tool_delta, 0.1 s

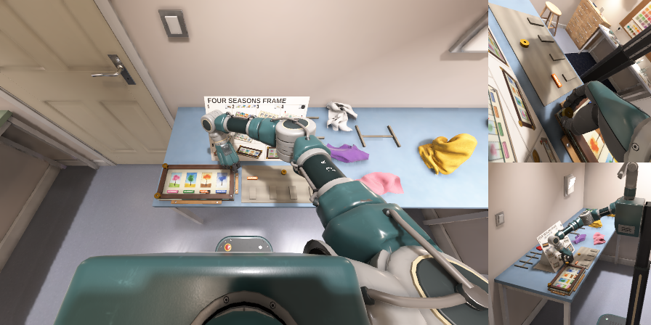R -51 661 338, -1 100 1, 49 1 -87, 18, tips 15 31 124, 24 62 125, 6 65 125, -10 43 56, -22 42 51. Base. Head 0 62. Camera 1494, 0 88 47, 100 0 0

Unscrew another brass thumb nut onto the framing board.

R500500500500500518502t500499500i500501500m500501500r501499501l501500500 B500500500
